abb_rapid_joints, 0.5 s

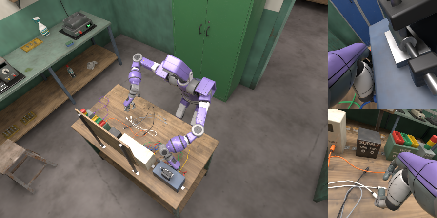R joints 85 97 -74 132 49 -52 82, 422 -351 945, 10 22 -97, 91 -42 0, 11, tips 17 28 106, 17 65 108, 7 44 74, -10 40 66. L joints 96 25 -81 59 42 -100 133, 629 267 848, 15 0 -99, 11 -99 2, 0, tips 3 -40 102, 20 -50 108, 7 -45 63, -11 -43 56. Torso joints 425. Base. Camera 1033 620 2427, -43 -40 -81, -59 80 -8
T_ROB_R: MoveAbsJ [85.4,97.1,-73.9,132.3,48.9,-51.8,81.5], vmax, fine, tool0;
T_ROB_R: g_MoveTo 11.1;
T_ROB_R: Set_thumb [17.0,28.5,106.3];
T_ROB_R: Set_index [17.4,65.5,107.6];
T_ROB_R: Set_middle [6.6,43.7,73.6];
T_ROB_R: Set_ring [-10.0,40.0,65.7];
T_ROB_L: MoveAbsJ [96.5,24.5,-80.7,58.7,41.7,-99.5,133.2], vmax, fine, tool0;
T_ROB_L: g_MoveTo 0.0;
T_ROB_L: Set_thumb [3.3,-40.4,101.9];
T_ROB_L: Set_index [19.6,-50.1,107.8];
T_ROB_L: Set_middle [6.7,-45.4,62.8];
T_ROB_L: Set_ring [-10.8,-43.2,55.7];
Set_torso [425.3];
Set_base [0.0,0.0,0.0];

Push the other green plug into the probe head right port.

T_ROB_R: g_MoveTo 11.0;
T_ROB_R: Set_thumb [17.0,28.6,106.2];
T_ROB_R: Set_index [17.3,65.7,107.5];
T_ROB_R: Set_middle [6.6,43.8,73.8];
T_ROB_R: Set_ring [-10.2,40.1,65.4];
T_ROB_L: MoveAbsJ [96.7,24.3,-80.5,58.3,41.7,-99.6,132.9], vmax, fine, tool0;
T_ROB_L: Set_thumb [19.7,-57.0,93.8];
T_ROB_L: Set_index [23.7,-33.5,93.5];
T_ROB_L: Set_middle [6.7,-45.4,62.9];
T_ROB_L: Set_ring [-10.8,-43.2,55.8];
Set_base [-0.1,0.1,0.0];
